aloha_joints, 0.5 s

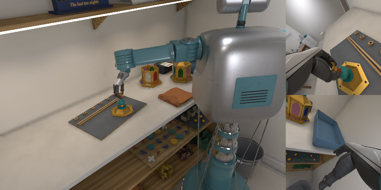R joints 10 26 -5 139 18 -101 23, 399 -253 142, 0 0 -100, 100 0 0, 96, tips 15 -12 123, 21 106 124, 4 106 125. L joints 101 101 -114 107 70 -106 158, 208 598 130, 1 0 -100, 87 -50 1, 23, tips 15 -28 124, 21 -66 125, 4 -66 125. Torso joints 349. Base. Camera -878 512 733, 87 -4 -50, -8 -100 -6
[1.759, 1.759, -1.994, 1.874, 1.216, -1.856, 2.763, 0.24, 0.015, -0.028, 0.124, 0.021, -0.066, 0.125, 0.004, -0.066, 0.125, 0.172, 0.446, -0.095, 2.423, 0.323, -1.769, 0.398, 1.00, 0.015, -0.012, 0.123, 0.021, 0.106, 0.124, 0.004, 0.106, 0.125, 0.349, 0.000, 0.000, 0.000]

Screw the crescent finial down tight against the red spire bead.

[1.758, 1.760, -1.994, 1.875, 1.214, -1.855, 2.760, 0.10, 0.015, -0.033, 0.125, 0.021, -0.059, 0.125, 0.004, -0.058, 0.125, 0.172, 0.446, -0.095, 2.423, 0.323, -1.769, 0.398, 1.00, 0.015, -0.012, 0.123, 0.021, 0.106, 0.124, 0.004, 0.106, 0.125, 0.349, 0.000, 0.000, 0.000]
